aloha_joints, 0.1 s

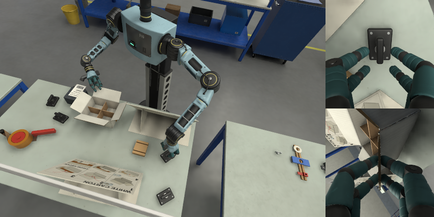R joints -21 35 -1 114 -89 57 -51, 387 -149 930, 33 83 -45, -52 -24 -82, 0, tips 19 -7 130, 19 6 131, -19 6 131, -19 -7 131. L joints 86 80 -117 87 -89 59 82, 407 500 890, 0 0 -100, 25 97 0, 34, tips 19 25 131, 19 -25 131, -19 -25 131, -19 25 131. Torso joints 794. Base. Camera 762 636 1835, -49 -31 -81, -62 78 8
[1.504, 1.398, -2.037, 1.521, -1.562, 1.036, 1.439, 0.30, 0.019, 0.025, 0.131, 0.019, -0.025, 0.131, -0.019, -0.025, 0.131, -0.019, 0.025, 0.131, -0.366, 0.617, -0.024, 1.984, -1.548, 1.001, -0.882, 0.00, 0.019, -0.007, 0.130, 0.019, 0.006, 0.131, -0.019, 0.006, 0.131, -0.019, -0.007, 0.131, 0.794, 0.000, 0.000, 0.000]

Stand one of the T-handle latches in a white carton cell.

[1.503, 1.397, -2.037, 1.520, -1.561, 1.036, 1.439, 0.30, 0.019, 0.025, 0.131, 0.019, -0.025, 0.131, -0.019, -0.026, 0.131, -0.019, 0.025, 0.131, -0.273, 0.646, -0.036, 1.886, -1.470, 1.109, -0.957, 0.00, 0.019, 0.016, 0.116, 0.019, -0.027, 0.105, -0.019, -0.027, 0.105, -0.019, 0.027, 0.105, 0.794, 0.000, 0.000, 0.000]
